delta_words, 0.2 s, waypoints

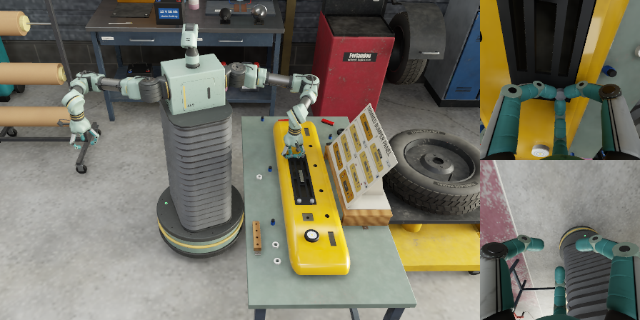R -715 1254 1571, 0 100 0, 52 0 86, 54, tips 0 -35 136, 30 17 136, -30 17 136. L 275 1316 1572, 0 100 1, -78 1 -63, 13, tips 0 16 132, 12 -7 132, -12 -6 133. Base. Camera 1382, 1 65 76, 100 -2 0

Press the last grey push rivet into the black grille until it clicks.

R right 0 open 1t500499500i500500500m500500500 L right 4 up 28 away 3 tipaway 0 open 6t500504500i504498500m497498500 B500500500
